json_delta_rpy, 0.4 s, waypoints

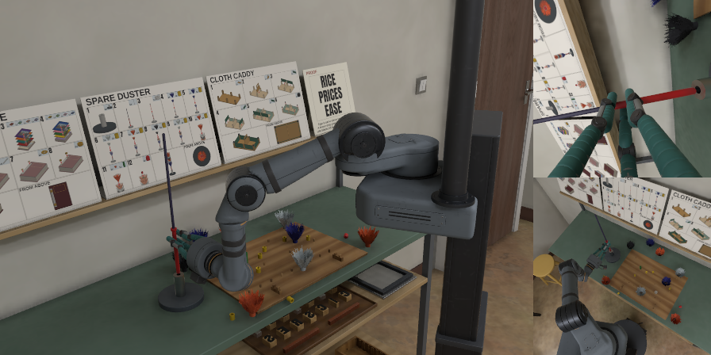R 696 140 206, 90 -44 0, -22 -44 -87, 18. Base. Camera -136 1270 888, 40 -85 -35, -91 -41 -4

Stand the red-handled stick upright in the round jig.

{"arm": {"position": {"x": 0.3, "y": -0.2, "z": -5.2}, "grip": 0.00}, "base": {"forward": 0.1, "left": 0.0, "turn_left": 0.0}}
